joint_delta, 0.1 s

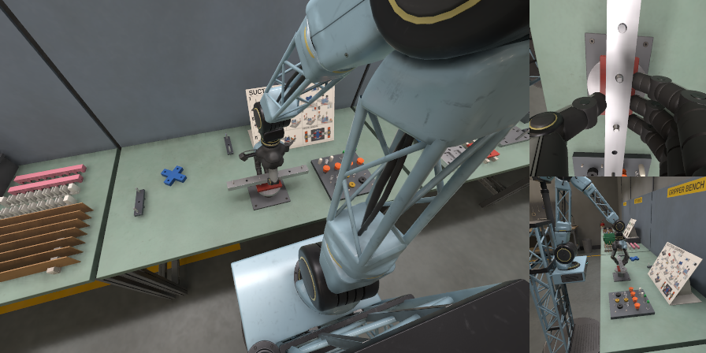R joints 4 3 8 140 0 36 6, 447 33 132, 1 1 -100, 100 -3 1, 24, tips 0 -25 175, 30 23 178, 0 23 178, -30 23 178. Torso joints 464. Base. Head -17 54. Camera 11 182 756, 56 -17 -81, -29 -96 0

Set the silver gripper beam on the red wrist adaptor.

R500503500502499494501485t500523490i500487496m500486495r500488496 B500500500
